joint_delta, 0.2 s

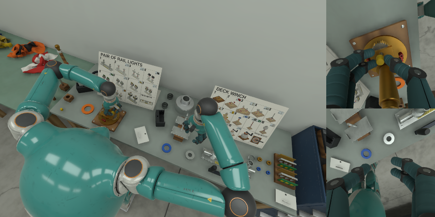R joints 96 112 -64 125 -64 97 -27, 311 -383 261, 1 0 -100, -43 -90 0, 38, tips 0 -28 146, 12 27 147, -12 26 146. L joints 91 48 -70 124 -92 96 -108, 349 89 100, 2 9 -100, -93 38 1, 13, tips 0 14 146, 12 -19 147, -12 -13 147. Torso joints 468. Base. Camera -60 -318 954, 54 14 -83, 36 -93 9

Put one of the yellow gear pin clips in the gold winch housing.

R500500500500500500500501t500500499i500500500m500500500 L487508499492508494481497t500499499i500500500m500502499 B500500500
